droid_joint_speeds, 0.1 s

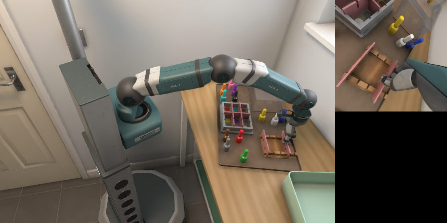R joints 34 66 52 53 -78, 598 -397 47, -33 -49 -81, 64 51 -57, 0, tips 40 52 117, 21 48 121, 5 41 64. Torso joints 668. Base. Camera -179 -677 908, 36 61 -71, 85 -52 -2

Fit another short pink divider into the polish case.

[0.00, 0.00, 0.00, 0.00, 0.00, 1.00, -0.028, 0.010, 0.003, 0.000, 0.000, 0.000, 0.000, 0.000, 0.000, 0.000, 0.000, 0.000, 0.00]
